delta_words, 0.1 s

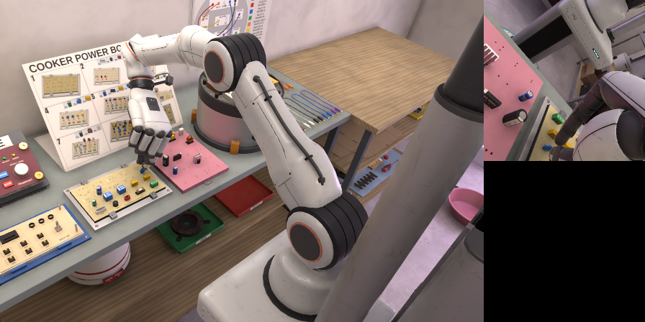R -168 732 834, -24 93 -28, 64 -6 -76, 0, tips 22 54 176, 23 78 178, 9 65 89, -15 61 79, -31 60 72. Base. Camera 780, 9 64 77, 99 -15 0

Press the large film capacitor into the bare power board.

R left 1 up 14 away 6 tipaway 1 ccw 5 tipright 1 open 3t499495500i499506500m500496509r501497506l501497507 B500500500
